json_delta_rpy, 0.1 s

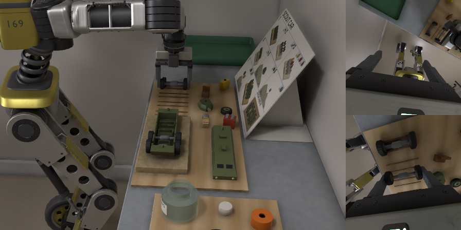R 392 -88 56, 0 0 -100, 98 -22 0, 86. L 307 152 342, 0 0 -100, 0 -100 0, 110. Base. Camera 178 -1336 662, 15 86 -50, 99 -16 1

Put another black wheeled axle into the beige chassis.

{"right": {"position": {"x": -4.7, "y": -16.8, "z": 9.7}, "grip": 0.73}}
